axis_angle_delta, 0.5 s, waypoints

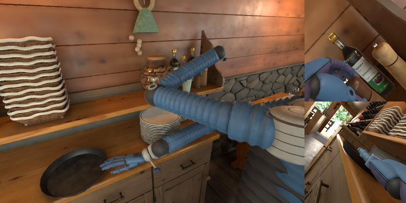R 440 636 920, 8 48 -88, 34 81 47, 31, tips 62 120 84, 27 161 111, 4 173 117, -18 161 113. L 732 -64 1327, 47 -2 -88, -88 5 -47, 72, tips 15 2 142, 23 -86 142, 6 -84 142, -11 -85 137. Camera -116 731 1558, 83 -40 -39, -45 -89 -4

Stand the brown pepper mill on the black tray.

right position: 0.0 0.0 -0.4; rotation: -0.65 0.73 -0.21 1.2; gripper: 3.1; thumb: 0.0 0.0 0.0; index: 0.0 0.0 -0.1; middle: 0.0 0.0 0.1; ring: -0.1 -1.1 1.1
left position: 0.2 0.1 -0.2; rotation: -0.72 0.69 -0.08 0.1; gripper: 5.8; thumb: 0.0 -0.8 0.1; index: 0.1 0.8 0.0; middle: 0.0 0.8 0.0; ring: 0.0 0.8 0.0
